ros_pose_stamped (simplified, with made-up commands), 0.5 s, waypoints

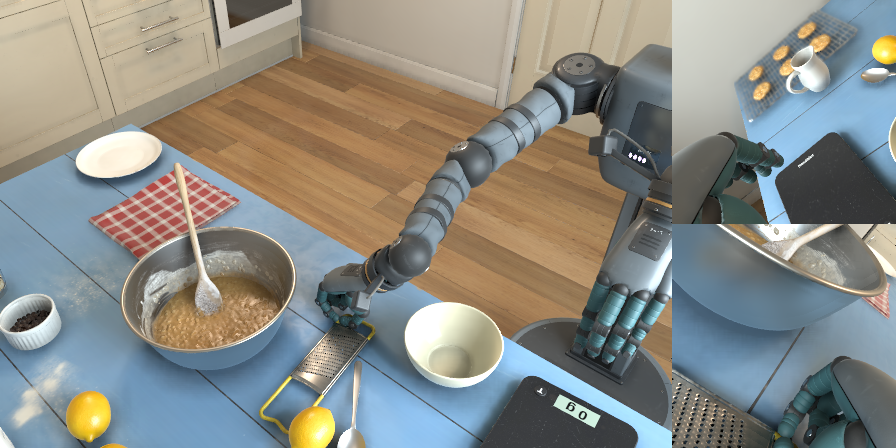R 609 -300 -2, 8 -3 -100, 12 -99 4, 0, tips 18 38 106, 19 53 108, 6 44 66, -10 42 59, -22 40 53. L 524 74 219, 0 0 -100, -100 0 0, 96, tips 15 12 123, 21 -106 124, 4 -106 125, -13 -107 122, -28 -104 102. Camera 1107 168 788, -56 -53 -64, -67 75 -3
right_pose: {position: {x: 0.6087, y: -0.3000, z: -0.0020}, orientation: {x: 0.997, y: 0.062, z: 0.040, w: 0.015}}
right_gripper: {position: 0.0000}
right_thumb: {thumb_x: 0.0176, thumb_y: 0.0380, thumb_z: 0.1062}
right_index: {index_x: 0.0189, index_y: 0.0526, index_z: 0.1085}
right_middle: {middle_x: 0.0064, middle_y: 0.0443, middle_z: 0.0662}
right_ring: {ring_x: -0.0101, ring_y: 0.0421, ring_z: 0.0589}
right_little: {little_x: -0.0215, little_y: 0.0404, little_z: 0.0535}
left_pose: {position: {x: 0.5237, y: 0.0744, z: 0.2187}, orientation: {x: 0.707, y: -0.707, z: -0.001, w: 0.000}}
left_gripper: {position: 0.0960}
left_thumb: {thumb_x: 0.0150, thumb_y: 0.0120, thumb_z: 0.1231}
left_index: {index_x: 0.0211, index_y: -0.1056, index_z: 0.1242}
left_middle: {middle_x: 0.0040, middle_y: -0.1062, middle_z: 0.1253}
left_ring: {ring_x: -0.0126, ring_y: -0.1069, ring_z: 0.1215}
left_little: {little_x: -0.0282, little_y: -0.1044, little_z: 0.1022}

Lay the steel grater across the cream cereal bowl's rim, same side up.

right_pose: {position: {x: 0.6057, y: -0.2999, z: 0.0233}, orientation: {x: 0.996, y: 0.062, z: 0.055, w: 0.014}}
right_gripper: {position: 0.0005}
right_thumb: {thumb_x: 0.0207, thumb_y: 0.0571, thumb_z: 0.0932}
right_index: {index_x: 0.0231, index_y: 0.0336, index_z: 0.0925}
right_middle: {middle_x: 0.0064, middle_y: 0.0443, middle_z: 0.0655}
right_ring: {ring_x: -0.0102, ring_y: 0.0422, ring_z: 0.0583}
right_little: {little_x: -0.0215, little_y: 0.0414, little_z: 0.0525}
left_pose: {position: {x: 0.5237, y: 0.0746, z: 0.2186}, orientation: {x: 0.707, y: -0.707, z: -0.001, w: 0.000}}
